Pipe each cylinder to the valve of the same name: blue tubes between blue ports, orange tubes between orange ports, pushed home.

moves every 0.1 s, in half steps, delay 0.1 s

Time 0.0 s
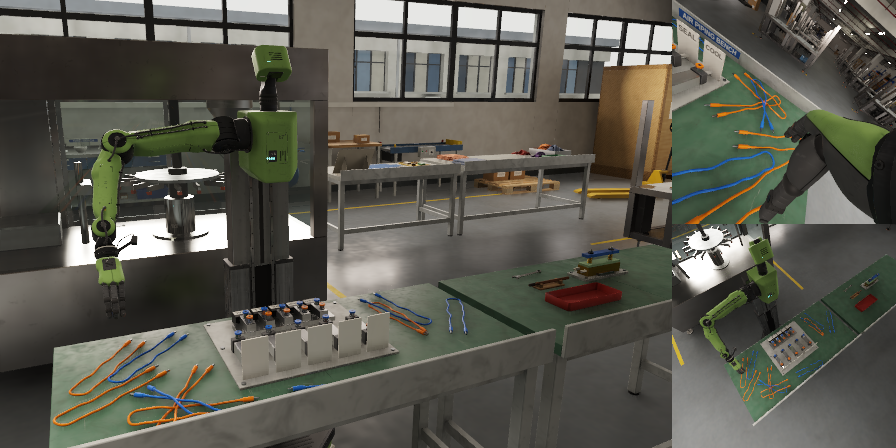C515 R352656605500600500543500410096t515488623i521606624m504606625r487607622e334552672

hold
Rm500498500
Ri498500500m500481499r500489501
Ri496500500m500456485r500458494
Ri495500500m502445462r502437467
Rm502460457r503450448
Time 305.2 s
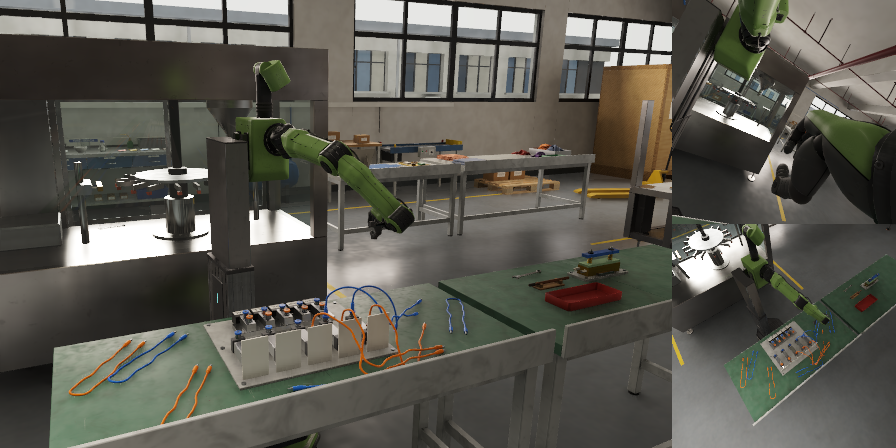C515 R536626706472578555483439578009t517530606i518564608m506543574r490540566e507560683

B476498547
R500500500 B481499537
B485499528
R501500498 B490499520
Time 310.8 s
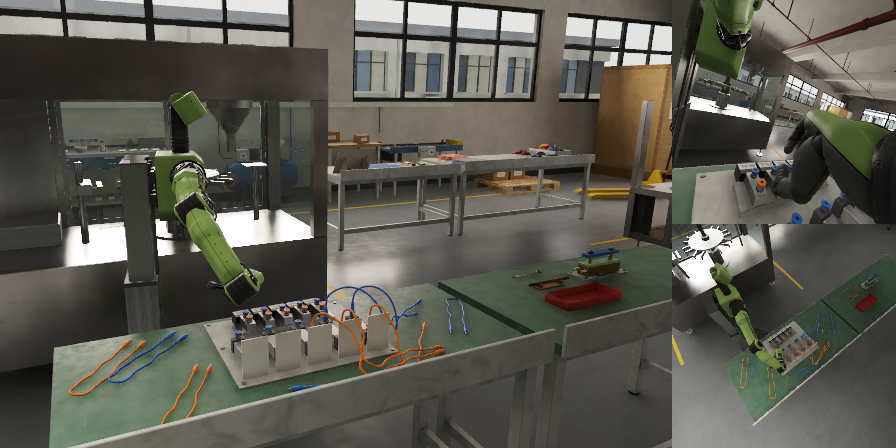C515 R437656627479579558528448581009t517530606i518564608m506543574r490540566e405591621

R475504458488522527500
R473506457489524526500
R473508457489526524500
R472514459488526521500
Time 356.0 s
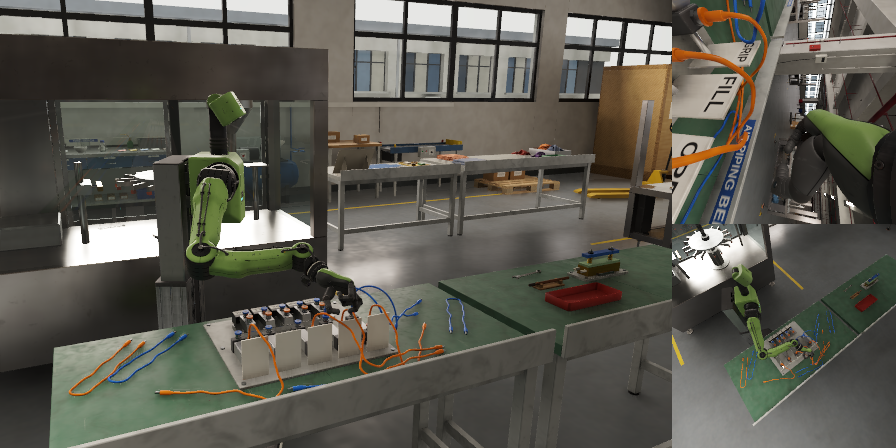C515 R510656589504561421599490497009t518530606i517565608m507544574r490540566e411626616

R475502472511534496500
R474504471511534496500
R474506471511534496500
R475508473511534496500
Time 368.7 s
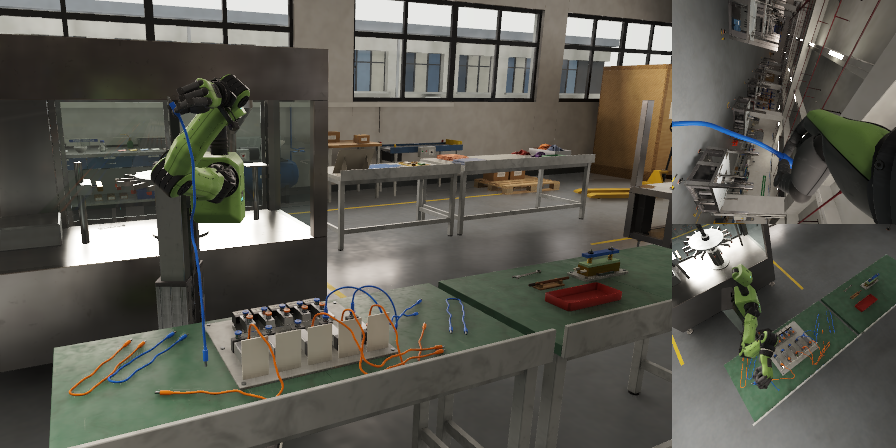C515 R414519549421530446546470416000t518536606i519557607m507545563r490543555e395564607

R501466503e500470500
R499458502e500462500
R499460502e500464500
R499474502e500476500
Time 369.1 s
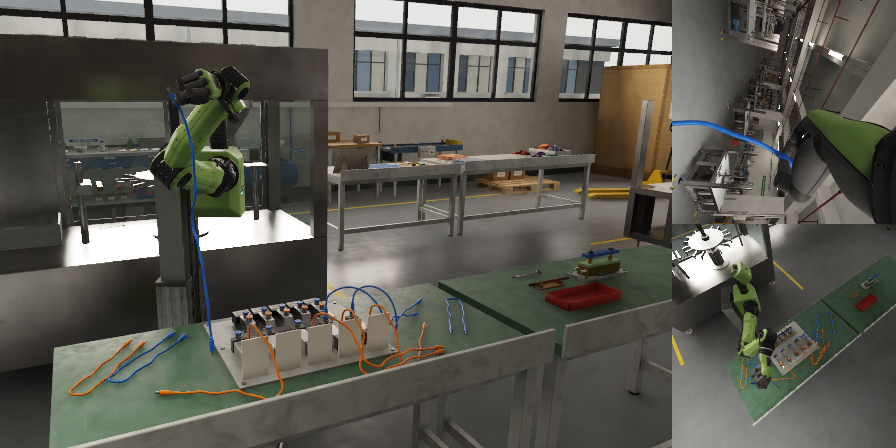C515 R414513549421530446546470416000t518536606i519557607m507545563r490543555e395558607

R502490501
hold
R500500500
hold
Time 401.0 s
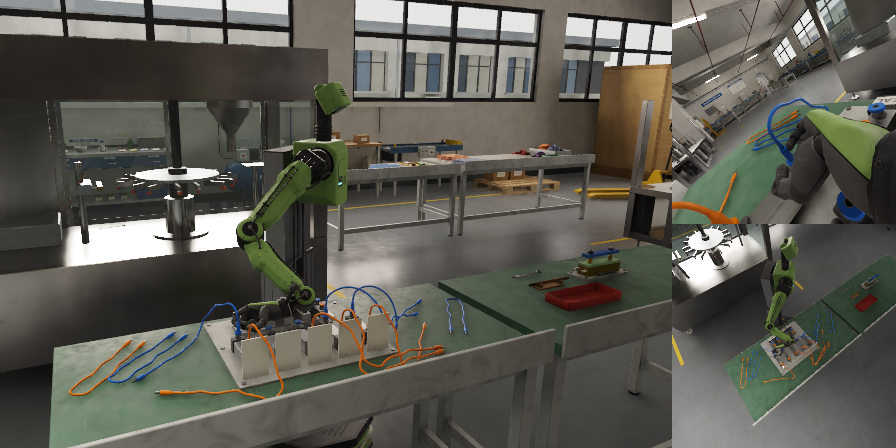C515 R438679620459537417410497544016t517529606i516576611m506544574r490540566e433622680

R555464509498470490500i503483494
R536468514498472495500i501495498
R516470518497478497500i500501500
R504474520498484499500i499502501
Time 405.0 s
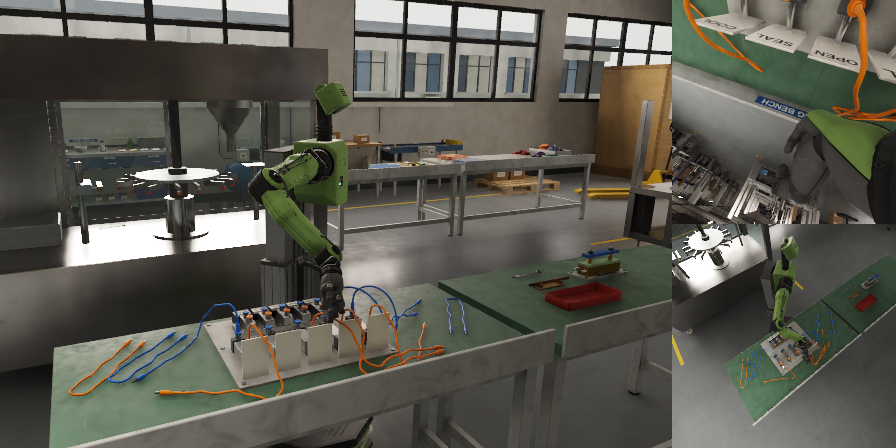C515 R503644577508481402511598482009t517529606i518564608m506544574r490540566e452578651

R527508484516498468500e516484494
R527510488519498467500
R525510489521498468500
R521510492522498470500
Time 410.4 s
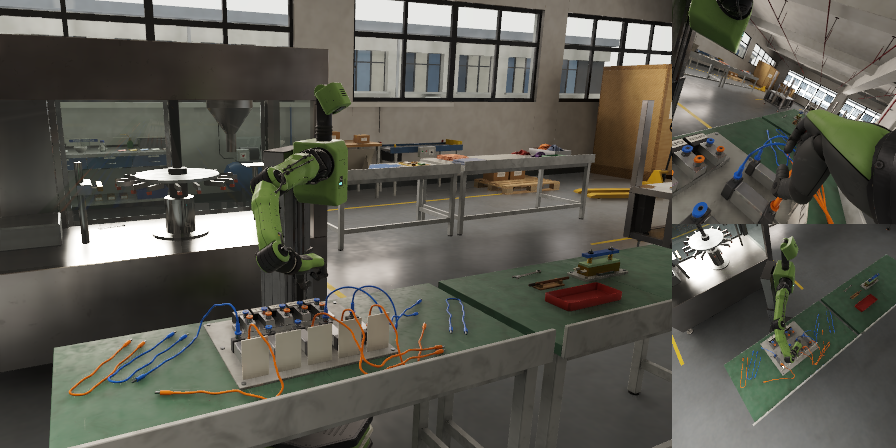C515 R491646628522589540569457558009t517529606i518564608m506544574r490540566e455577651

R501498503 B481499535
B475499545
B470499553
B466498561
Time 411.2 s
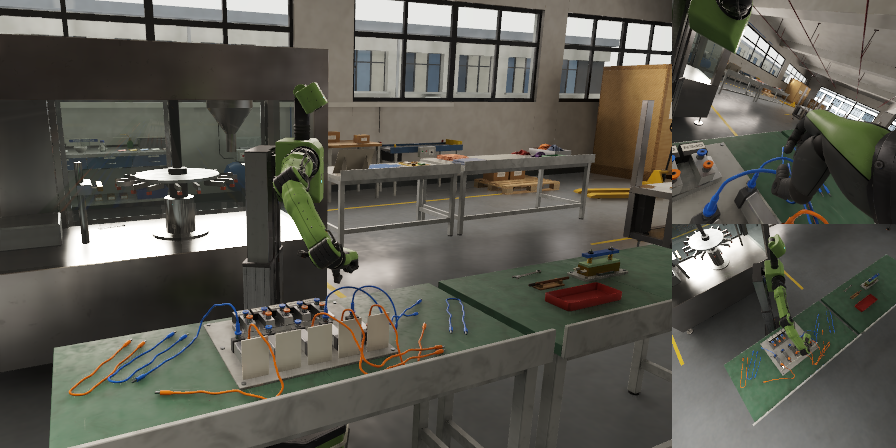C515 R514646645508589545547457577009t517529606i518564608m506544574r490540566e471577654

B458497575
R500500500 B460497573
B462497569
B466498561
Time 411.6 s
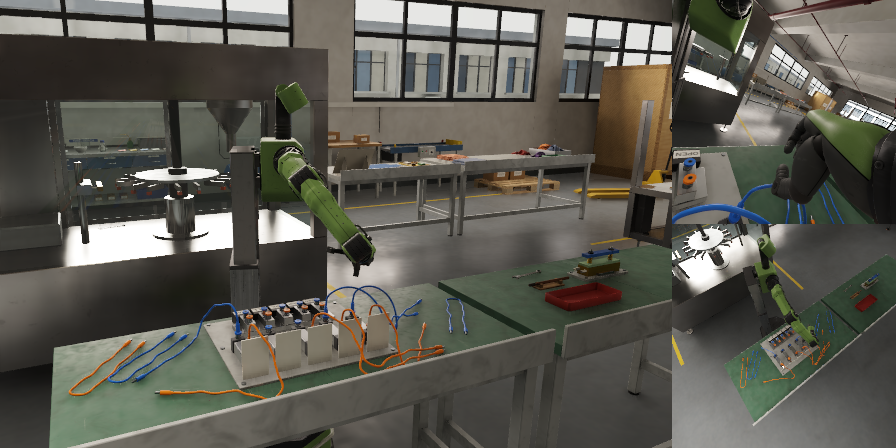C515 R526646662498589546528457586009t517529606i518564608m506544574r490540566e482577660

B470498553
B475498545
B480499535
R501500498 B486499523
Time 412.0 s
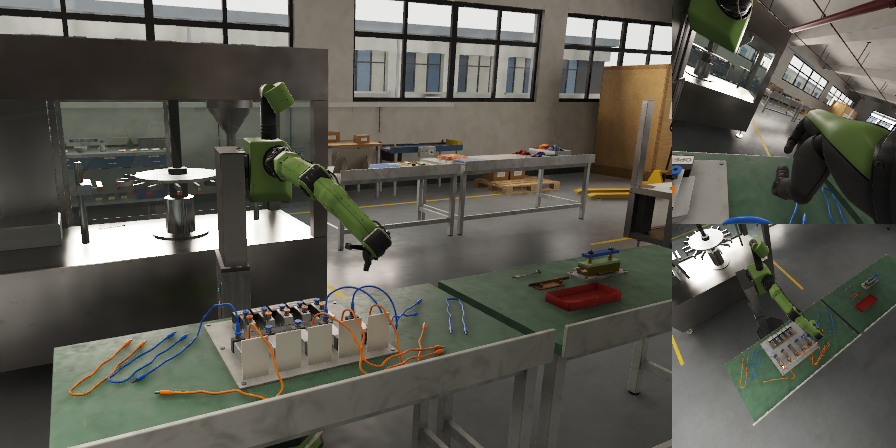C515 R532646675490589545513457589009t517529606i518564608m506544574r490540566e490577667

B493499513
R498500499 B495499501
B488499487
B475500473
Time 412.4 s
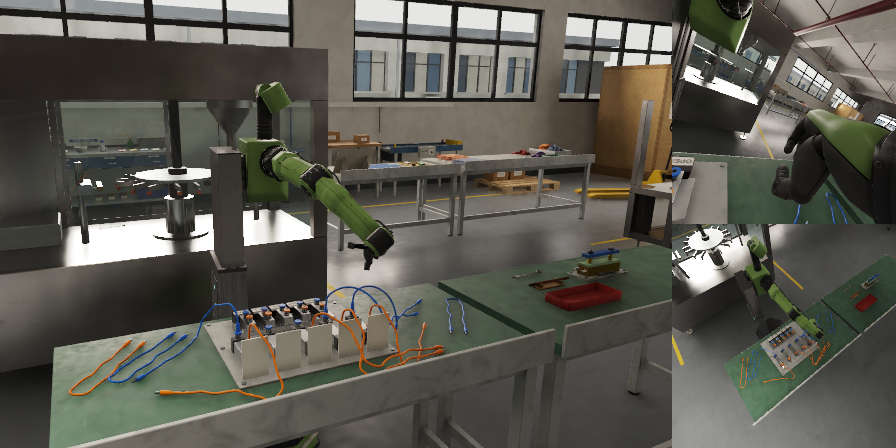C515 R531646675489589545512457589009t517529606i518564608m506544574r490540566e490577668

R491498496 B462501457
R484496493 B451502444
B444503437
B440504433
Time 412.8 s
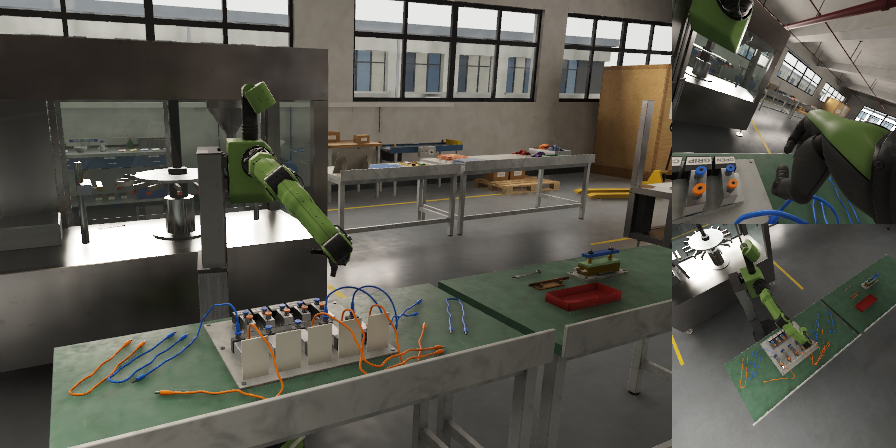C515 R492646654496589546526456586009t517529606i518564608m506544574r490540566e451577653

R501498503 B439504432
B441504435
B446503441
B454503451
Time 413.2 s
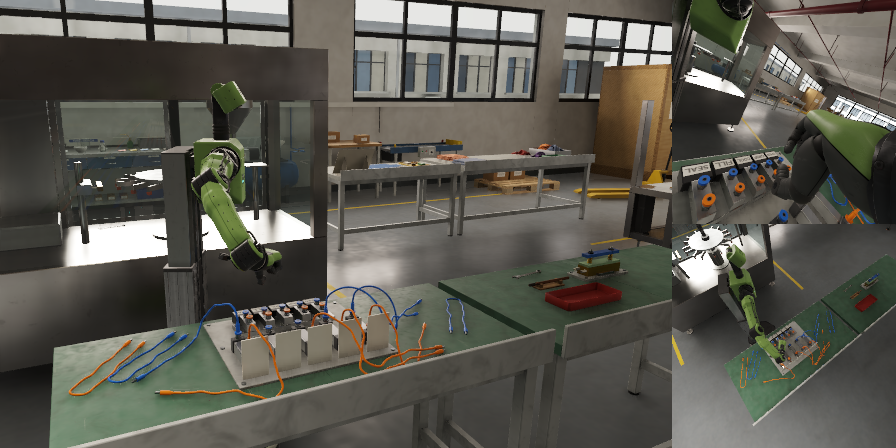C515 R447646638505589546540456581009t517529606i518564608m506544574r490540566e412577645

R505500504500500500500 B465502462
R509500504 B478501477
B491501492
R514502504
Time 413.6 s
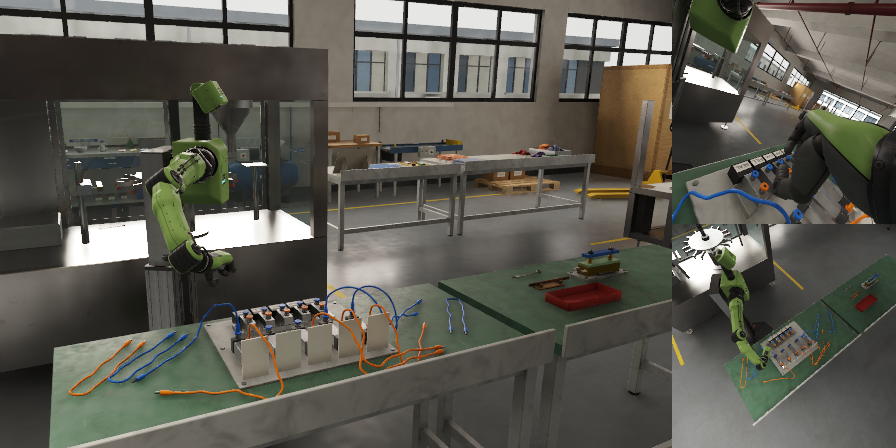C515 R419646632510589545548456576009t517529606i518564608m506544574r490540566e380577643

R510502502
hold
hold
hold
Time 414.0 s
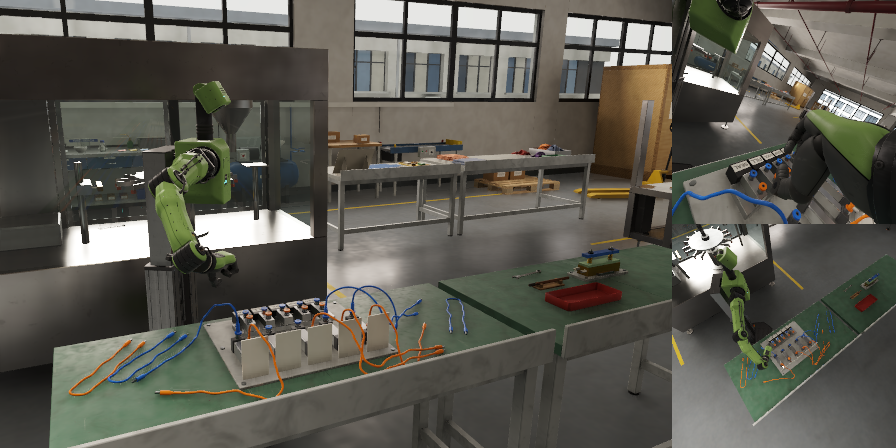C515 R421646632509589545548456576009t517529606i518564608m506544574r490540566e380577643

hold
hold
R486504498504504506500 B500500500
R463510494508510512500
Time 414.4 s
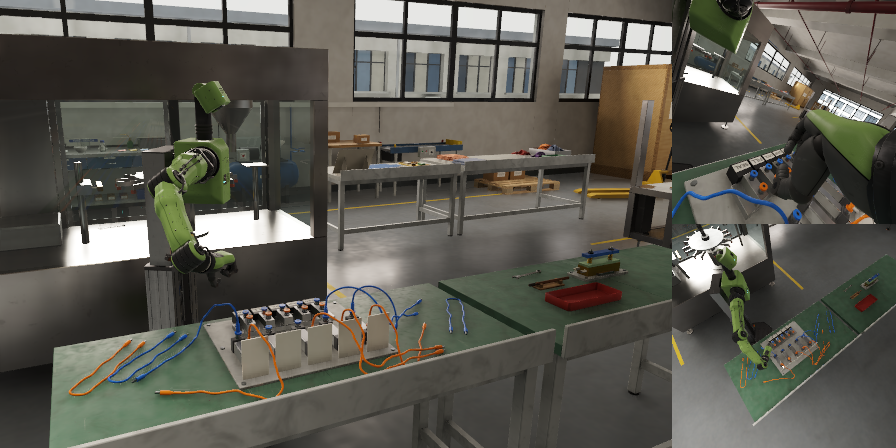C515 R420647632508588546550456575009t517529606i518564608m506544574r490540566e380577643

R443514490512516516500
R432516490513522521500
R428518490514524524500
R425518491514524524500
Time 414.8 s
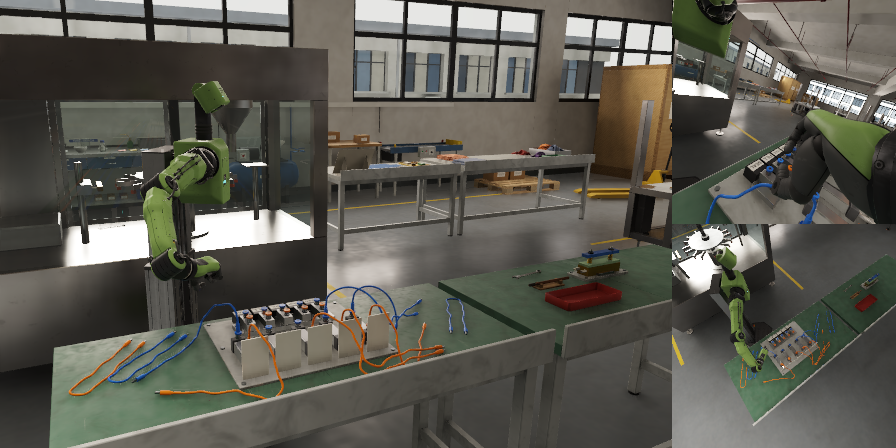C515 R408649630504585552564458564009t517529606i518564608m506544574r490540566e375581643

R425520491512524523500
R426522489510524522500
R425524491505526522500
R425526491505528522500
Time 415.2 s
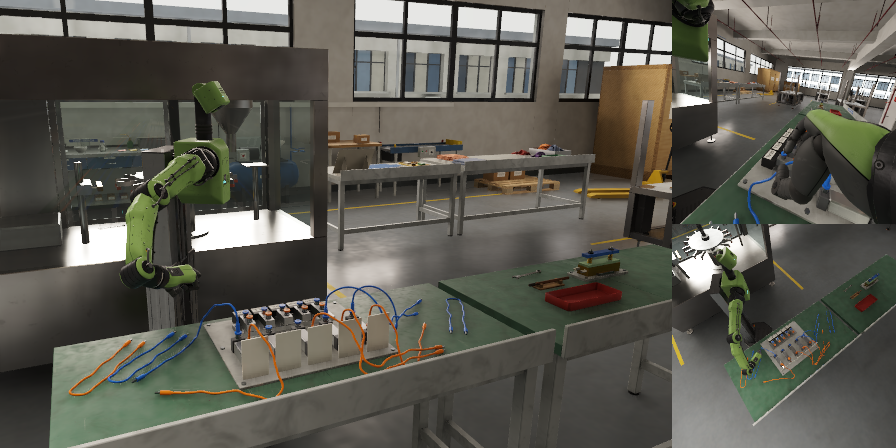C515 R389655628500580559583467544009t517529606i518564608m506544574r490540566e364588646

R429530492503530519500
R431538493499530517500
R436548496495530515500
R443556496492530514500
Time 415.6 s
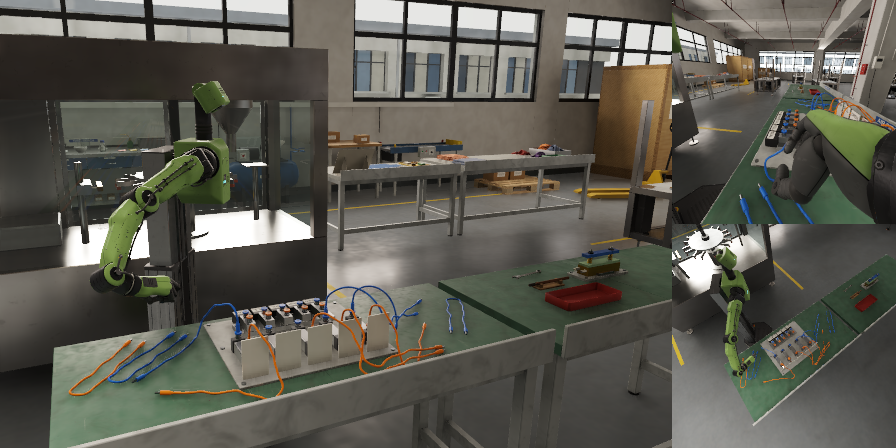C515 R376662627503580560594477526009t517529606i518564608m506544574r490540566e356592648

R447564496489530515500
R451570498487530514500
R454574499485530513500
R457574498485528515500
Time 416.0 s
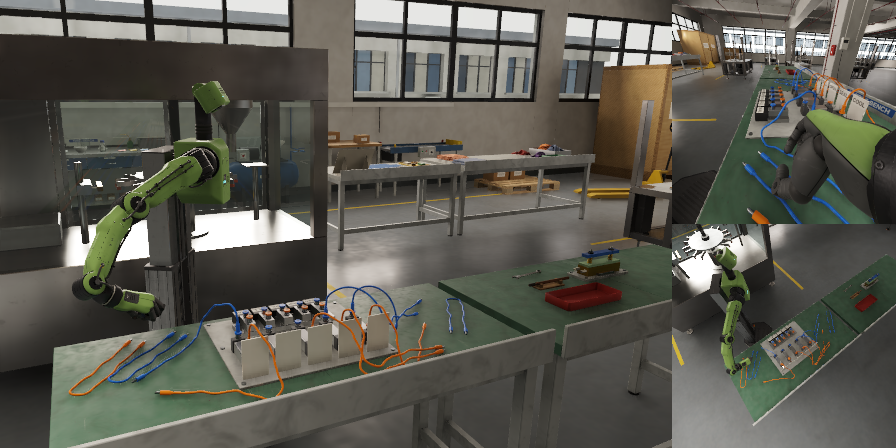C515 R364676626507585552599489504009t517529606i518564608m506544574r490540566e347597653

R461566498485524513500
R468556499486520511500
R476544500489516510500
R483530499492510508500
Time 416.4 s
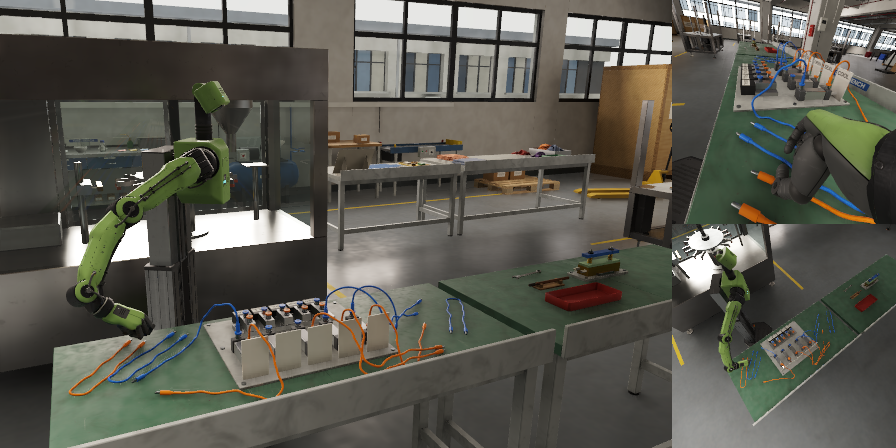C515 R356690626507590542599498487009t517529606i518564608m506544574r490540566e341602658

R491516500
R498504499499502502500
hold
hold
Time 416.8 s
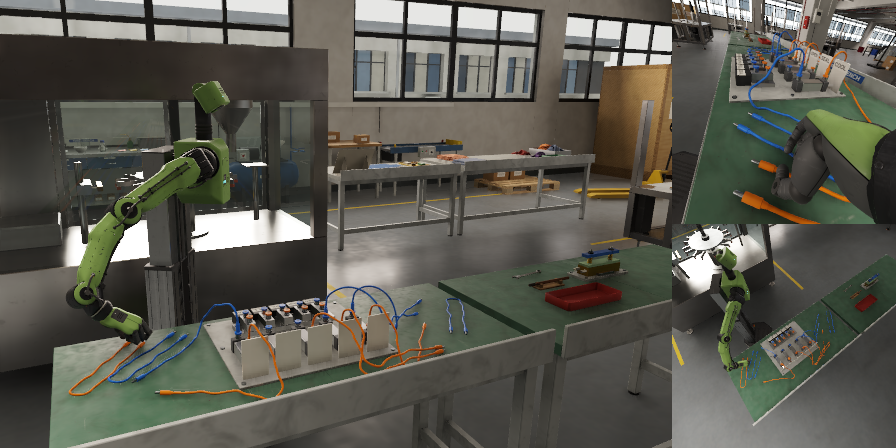C515 R355693626506592540599500483009t517529606i518564608m506544574r490540566e339603659

hold
hold
R503514512498500499500
R506528525
R505532524496500500500
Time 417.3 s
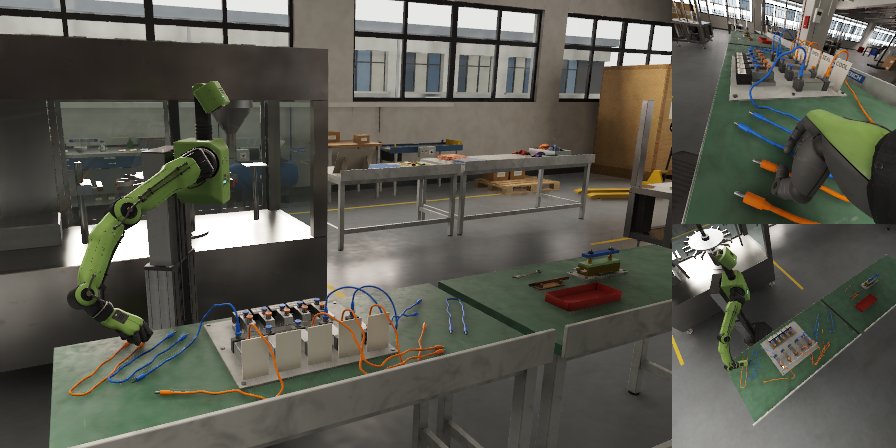C515 R355695627507592539599500484009t517529606i518564608m506544574r490540566e339603659

R503528517495502502500
R503522508495502502500
R501518503495502502500
R500512500496502500500
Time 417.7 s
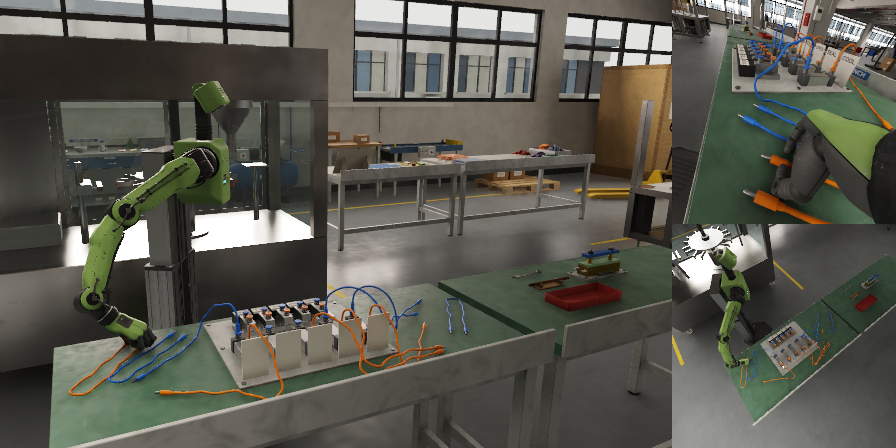C515 R356702630506593535598501482009t517529606i518564608m506544574r490540566e337604661

R500508500496502500500
hold
R499502502
Rt500501500
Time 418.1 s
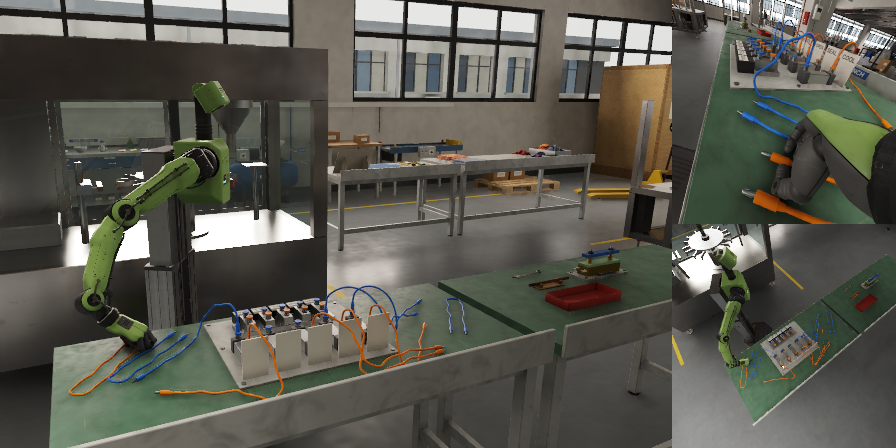C515 R356702630506594533598500482009t517529606i518564608m506544574r490540566e336605661

hold
Rt500504500i500496500
Rt500505500i500495500
hold
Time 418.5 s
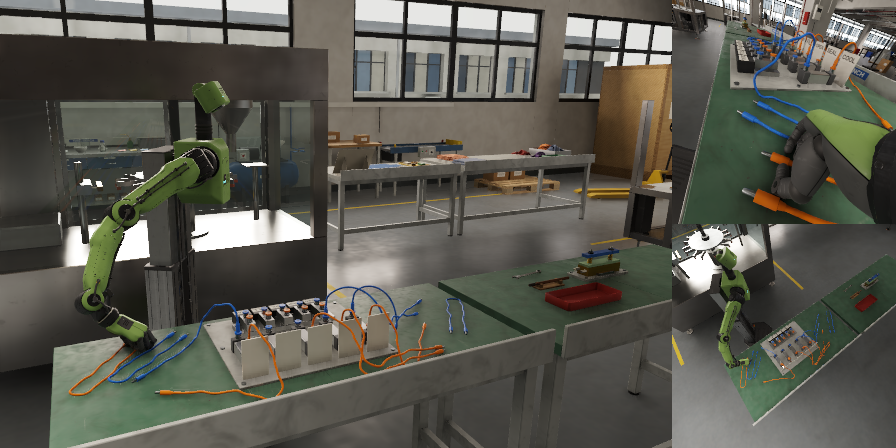C515 R356703630506594533598500482007t518531606i518563608m506544574r490540566e336605662

Ri501495500
Ri501495500
Rt500502500i501495500
Rt500502500i499500500
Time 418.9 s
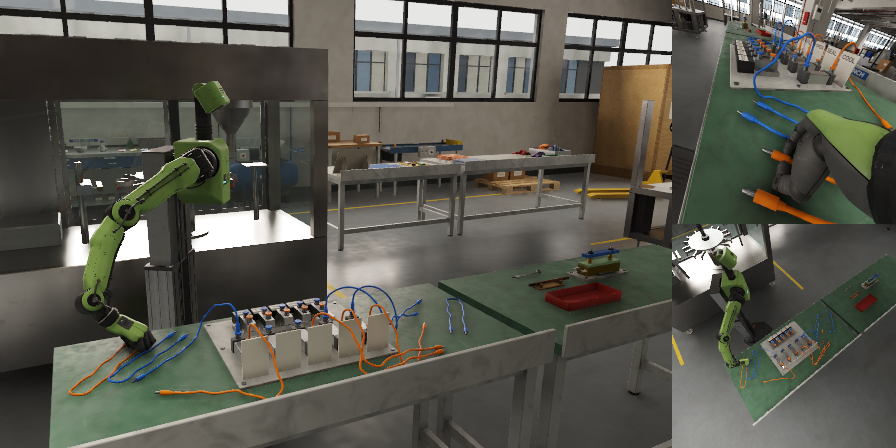C515 R356703630506594533598500482002t518534606i519559608m506543574r490540566e336605662

Rt501509495i502491494m500500499r500500499
Rt502519488i504481487m500500497r500500497
Rt504526481i506475480
Rt503522485i504478484m500500497r500500497
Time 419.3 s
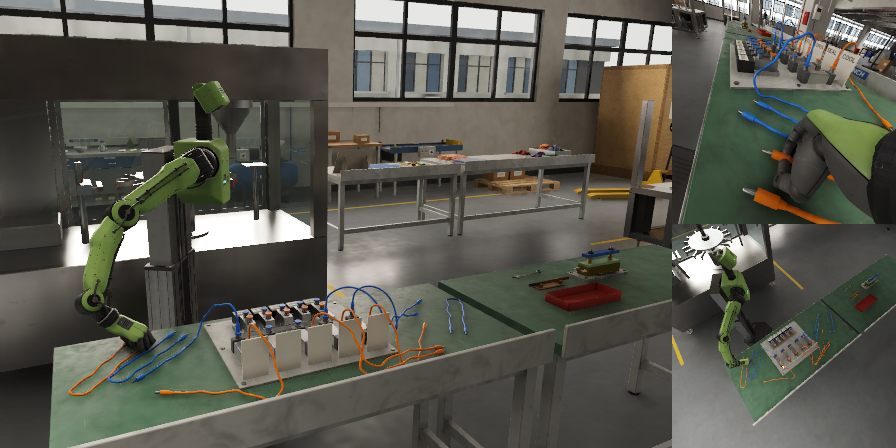C515 R356703630506594534598500482000t518537605i519557606m506544571r490540563e336605662

Rt504524483i506477482m500500497r500500497
Rt503521486i505479485m500500497
Rt502517489i504482488m500500497r500500497
Rt502516490i504483489m500500497
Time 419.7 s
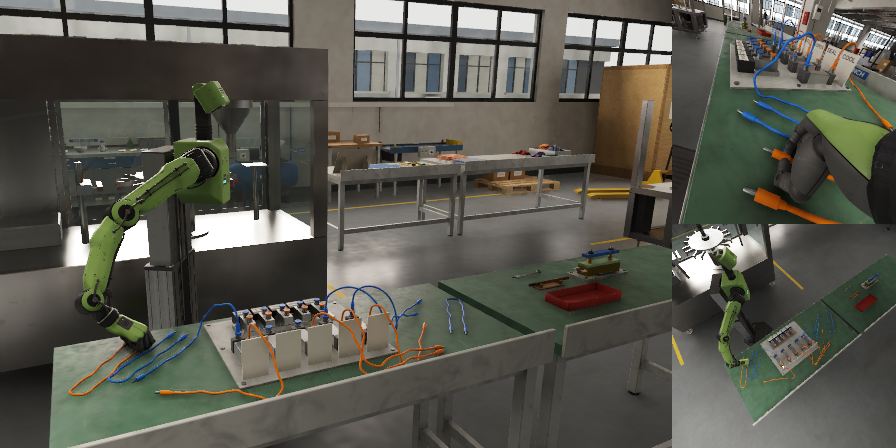C515 R356703630506594533598500482000t518537605i519557607m506544568r490540560e336605662

Rt502519487i504480486m500500497r500501497
Rt503522485i505478484m500500497
R500496500502500501500t504524482i506476481
R500478500507496499500m500501498r500501499
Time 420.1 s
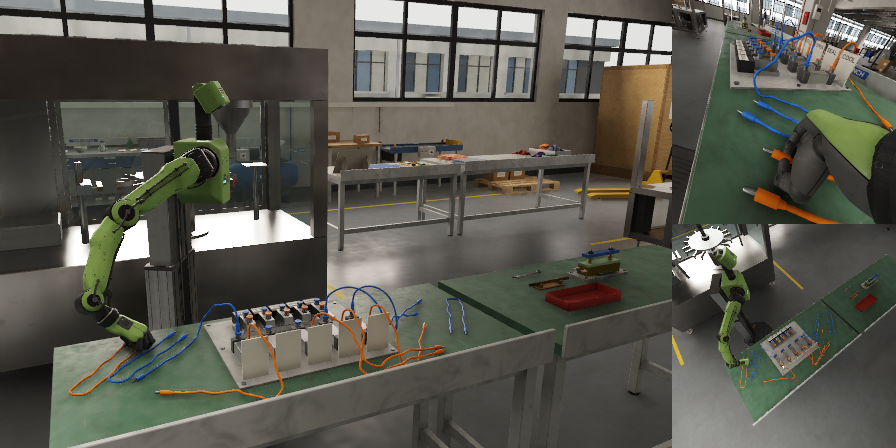C515 R356703630506594534598501482000t518537605i519557607m506544564r490541557e336605661

R503458497512492497500t503521486i505479485m500501498r500501499
R521448477510492498500t502517489i504482488m500501498r500501498
R542444455504492500500t501513492i503486491m500501498r500501498
R556446439499494502500t501509495i503489494
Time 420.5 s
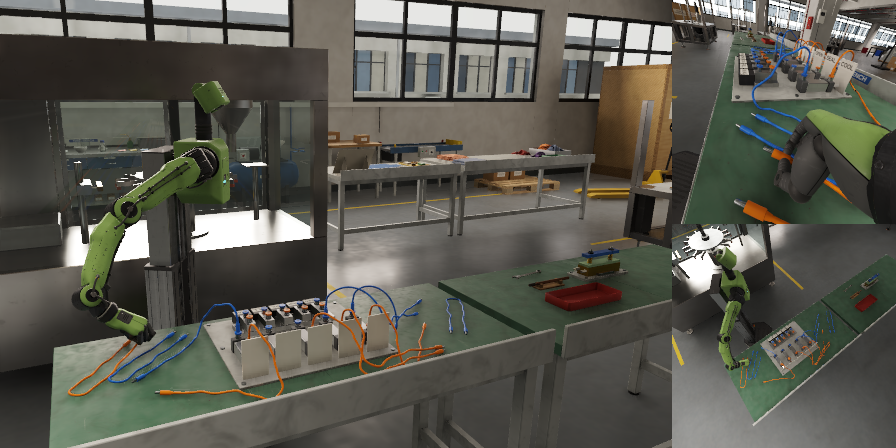C515 R360692625505591540599500487000t518537605i519557607m506545562r490543555e341601657

R560450435495496502500r500501500
R561454433490500502500
R561454433488502501500t502511493m500500501
R561454433488504501500
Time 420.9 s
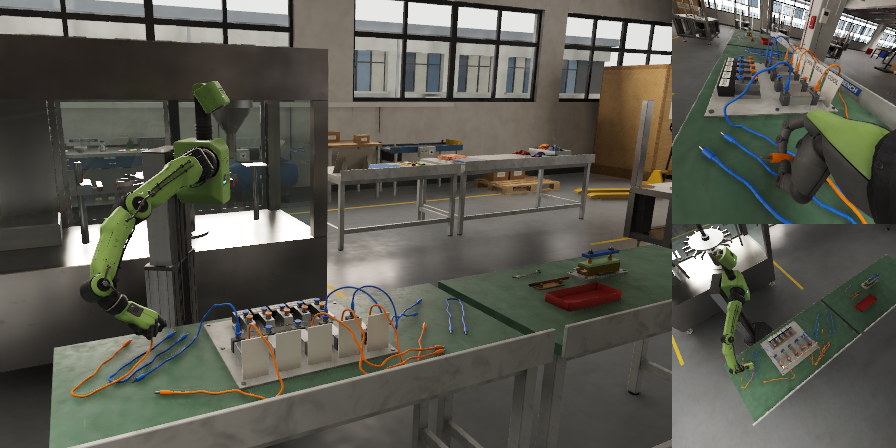C515 R373682610503594535599501488000t517536605i527555607m506545561r490543555e351596651

R561454433486506502500
R559454432484508502500t504511494i494491494
R559452432483510499500
R558452434481510498500
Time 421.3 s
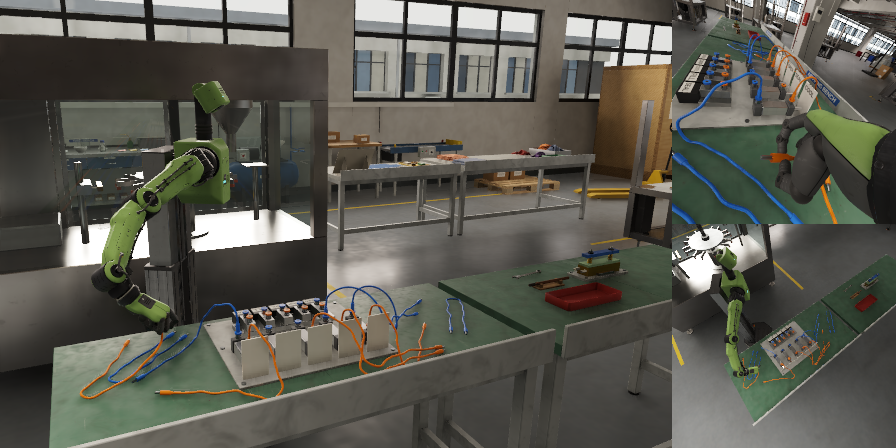C515 R384673596503597526599501484000t517536605i527555606m506546562r490543555e358593648

R557452436481512498500
R557450436482514496500t505511493i495490493r500500501
R555448435481516494500
R555448437479518493500
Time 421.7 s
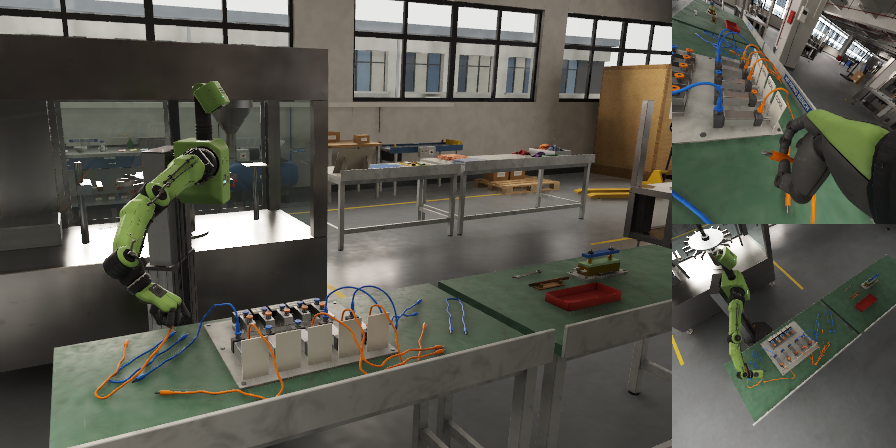C515 R397662581507599512597497474000t518536605i521556607m506546562r490544555e365589645

R555446437479518493500t502511494i502491495
R554444439478520490500
R551440440479522488500
R548438441480522487500t500513493i502489493
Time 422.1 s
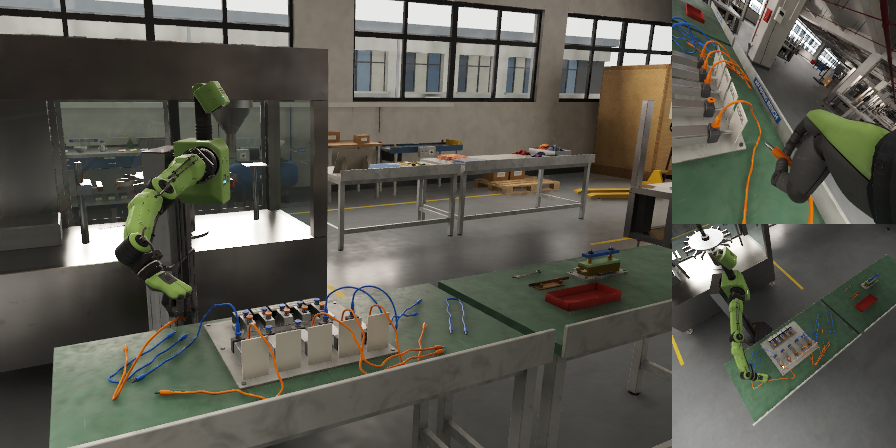C515 R411648565514599493590484460000t521536605i519556607m506546562r490544556e373584644

R546434442481524485500t500511494i502490494
R542432444481524483500t500514492i501487491m500500501
R539432447482524481500t501511495i499489493
R530444458486520483500t501514492i502487492
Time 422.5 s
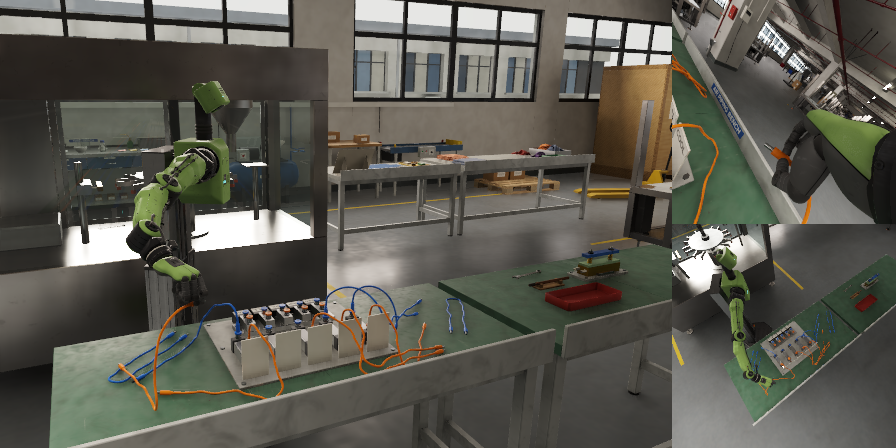C515 R420633552524594476579467448000t520536605i519556607m506545563r490544556e376580643

R521456472490514487500t501511494i502491494
R515462476491512490500
R514462478491512490500
R513462480492512488500i502490494
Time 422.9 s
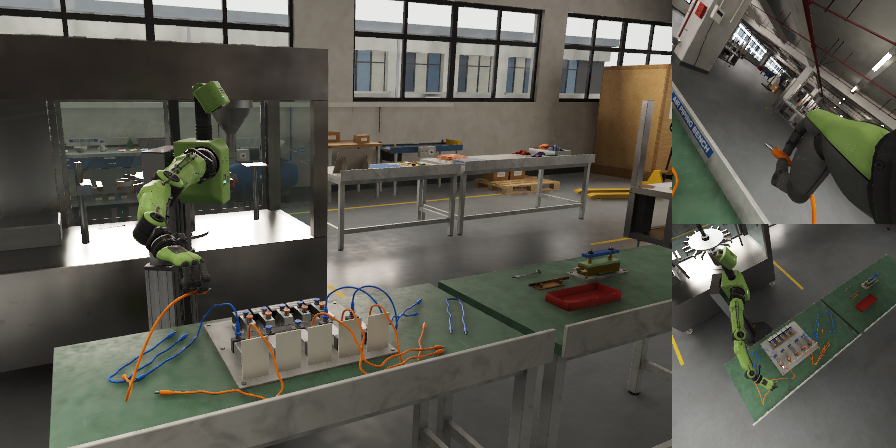C515 R424624545529590467569457443000t521536605i519556607m506546563r490544556e378579643

R513462482494512489500
R511462481494512489500
R510460483495512487500
R509460484495510487500
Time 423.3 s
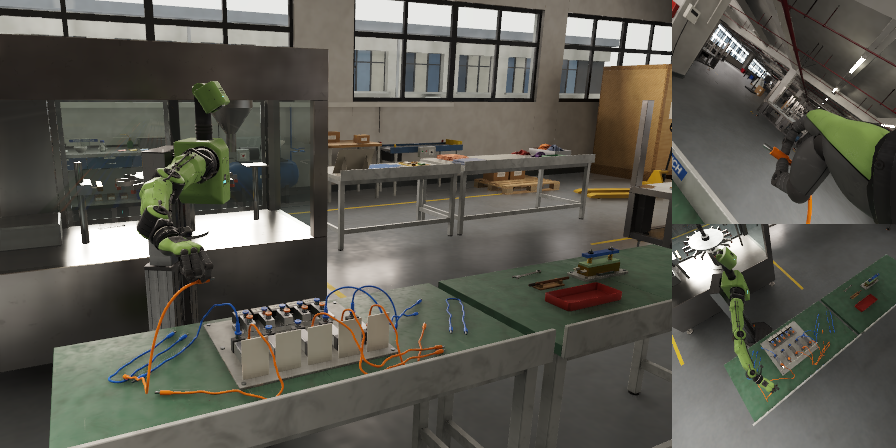C515 R427615541534585461559448439000t521536605i522556607m506546563r490544556e379577643

R507458484494510489500
R507446479492514483500
R507434475492518479500
R504434476492518479500
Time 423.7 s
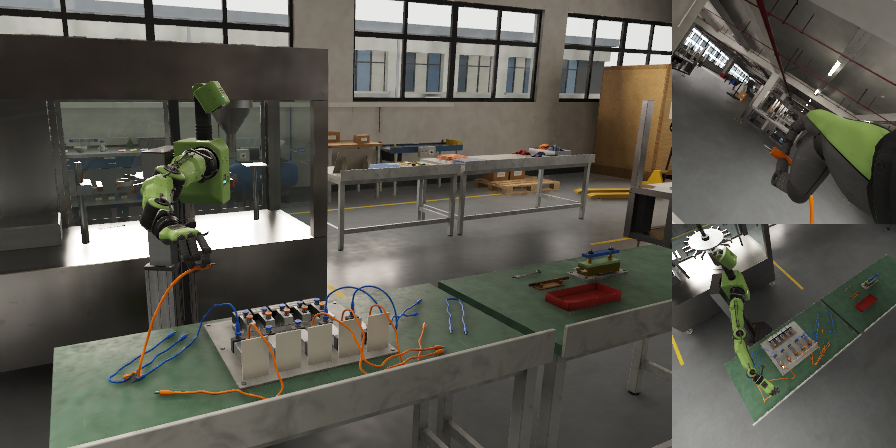C515 R429603536540579453546438436000t521536605i522556607m506546563r490544556e380574643

R502440481493516482500
R500448485495514482500t501514493i500486491
R499452487496512485500t501517491i501484489
R498460490497510488500t501519488i502482487
